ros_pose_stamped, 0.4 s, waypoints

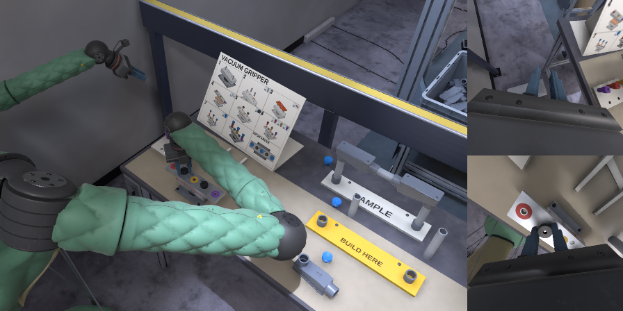R 604 -177 82, -1 -1 -100, 69 -72 0, 26. L 897 222 158, 55 -45 -70, -62 -78 1, 19. Camera -143 -794 1153, 60 34 -72, 49 -87 0
right_pose: {position: {x: 0.6040, y: -0.1767, z: 0.0817}, orientation: {x: 0.927, y: 0.374, z: -0.005, w: 0.002}}
right_gripper: {position: 0.0255}
left_pose: {position: {x: 0.8974, y: 0.2216, z: 0.1575}, orientation: {x: 0.870, y: -0.304, z: 0.365, w: 0.131}}
left_gripper: {position: 0.0195}

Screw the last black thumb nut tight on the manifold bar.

right_pose: {position: {x: 0.6041, y: -0.1771, z: 0.0815}, orientation: {x: 0.998, y: -0.060, z: -0.006, w: -0.001}}
right_gripper: {position: 0.0000}
left_pose: {position: {x: 0.8976, y: 0.2217, z: 0.1575}, orientation: {x: 0.870, y: -0.304, z: 0.364, w: 0.131}}
